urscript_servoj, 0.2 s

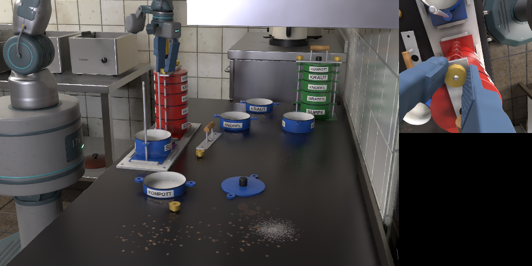R joints 2 12 113 2 58 -58, 468 -4 238, -6 3 -100, -82 57 7, 23. Torso joints 19. Base. Camera 770 -1426 505, -12 94 -32, 99 13 0
servoj([0.0277, 0.2034, 1.9781, 0.0367, 1.0194, -1.0148])
rq_move(190)
set_torso([0.019])
set_base([0.000, 0.000, 0.0000])

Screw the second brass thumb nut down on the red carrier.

servoj([0.0370, 0.1984, 1.9857, 0.0742, 0.9960, -0.6190])
rq_move(162)
set_base([0.000, 0.000, 0.0001])
